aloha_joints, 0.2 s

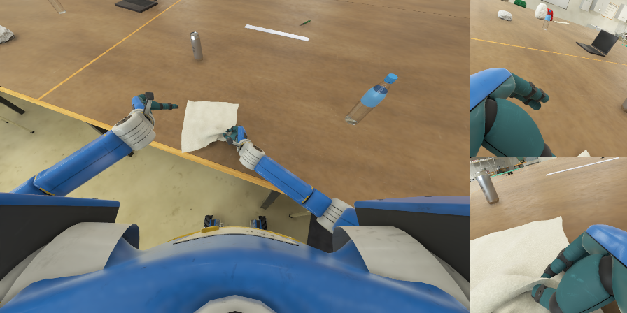R joints 15 19 -47 100 -18 -44 116, 551 49 788, 37 74 -56, 90 -45 0, 0, tips 19 42 121, 18 56 123, 6 45 63. L joints 11 61 -27 133 -3 -75 143, 561 273 969, 78 -38 -50, -44 -90 0, 96, tips 15 12 123, 21 -106 124, 4 -106 125. Torso joints 597. Base. Head 1 61. Camera 115 1 1370, 48 0 -88, 1 -100 0
[0.189, 1.058, -0.465, 2.323, -0.049, -1.301, 2.497, 1.00, 0.015, 0.012, 0.123, 0.021, -0.106, 0.124, 0.004, -0.106, 0.125, 0.259, 0.335, -0.824, 1.753, -0.315, -0.768, 2.024, 0.00, 0.019, 0.042, 0.121, 0.018, 0.056, 0.123, 0.006, 0.045, 0.063, 0.597, 0.000, 0.000, 0.000, 0.011, 1.067]

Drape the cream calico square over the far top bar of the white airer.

[0.189, 1.059, -0.463, 2.325, -0.048, -1.302, 2.497, 1.00, 0.015, 0.012, 0.123, 0.021, -0.106, 0.124, 0.004, -0.106, 0.125, 0.286, 0.336, -0.819, 1.798, -0.258, -0.843, 1.984, 0.00, 0.019, 0.063, 0.111, 0.021, 0.031, 0.111, 0.006, 0.045, 0.063, 0.597, 0.000, 0.000, 0.000, 0.011, 1.067]
